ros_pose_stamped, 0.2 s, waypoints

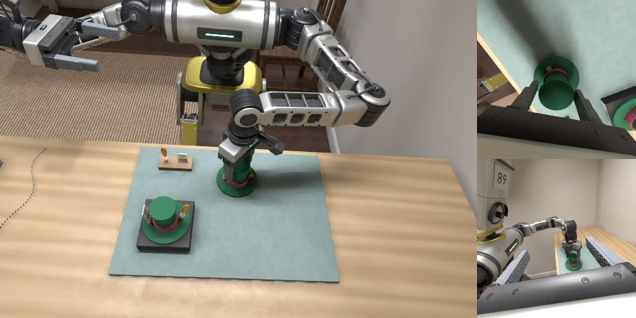R 324 -215 1191, 3 100 -7, 100 -3 6, 110. L 399 75 924, 0 0 -100, 79 -61 0, 69. Base. Camera 845 50 1567, -59 3 -81, -4 100 7
right_pose: {position: {x: 0.3243, y: -0.2153, z: 1.1909}, orientation: {x: -0.509, y: -0.525, z: -0.505, w: 0.459}}
right_gripper: {position: 0.1100}
left_pose: {position: {x: 0.3990, y: 0.0750, z: 0.9240}, orientation: {x: -0.897, y: -0.442, z: 0.000, w: 0.000}}
left_gripper: {position: 0.0689}
base: {forward: 0.0000, left: 0.0000, turn_left: 0.000}

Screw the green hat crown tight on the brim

left_pose: {position: {x: 0.3989, y: 0.0750, z: 0.9240}, orientation: {x: -0.772, y: -0.636, z: 0.000, w: 0.000}}
